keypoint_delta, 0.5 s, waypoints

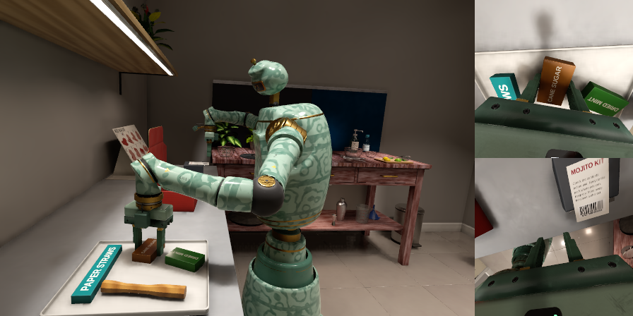R -142 236 1449, -2 100 -1, -3 1 100, 37. L -213 365 655, -1 100 0, 99 1 -16, 49. Base. Camera 384, 1 17 99, 100 -5 0

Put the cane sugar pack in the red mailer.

R500500500 L501429505496500500505500498 B500500500
